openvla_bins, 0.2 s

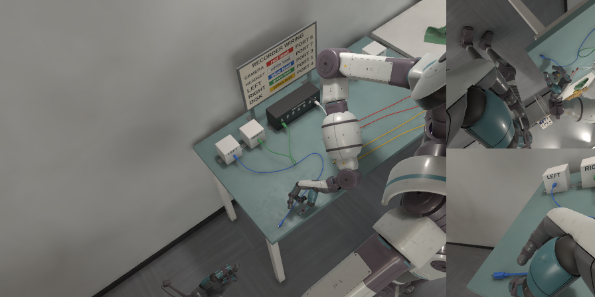R 296 244 1657, -45 86 26, -67 -51 54, 12, tips 21 35 153, 23 81 155, 8 54 93. L 32 411 1395, 69 -71 -16, -50 -30 -82, 11, tips 21 -36 153, 23 -80 155, 9 -54 93. Base. Camera 1560, -19 -59 -79

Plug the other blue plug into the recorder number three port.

115 139 131 127 126 126 25 128 128 128 128 128 128 128 128 128 128 128 128 128 128 128 23 128 128 128 128 128 128 128 128 128 128 128 128
